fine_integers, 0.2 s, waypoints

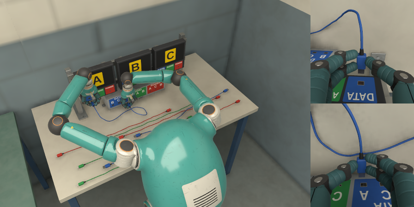R 555 21 872, 11 0 -99, -1 100 0, 10, tips 0 -15 145, 12 12 146, -12 12 146. L 552 242 993, 11 -3 -99, 3 100 -3, 10, tips 0 12 145, 12 -15 146, -12 -15 146. Base. Camera -609 439 2087, 63 -33 -70, -48 -88 -2
55550,2117,87250,-204,30342,-58,1008,0,-1513,14463,1151,1225,14611,-1151,1185,14610,55228,24156,99274,357,30317,-440,1012,0,1241,14492,1151,-1504,14622,-1151,-1458,14615,0,0,0

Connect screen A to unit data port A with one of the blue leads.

55565,2075,87293,-145,30285,-7,0,0,344,13589,1152,-237,13945,-1151,-268,13949,55204,24208,99300,320,30272,-423,0,0,-744,13495,1151,72,14018,-1152,102,13938,4,2,1
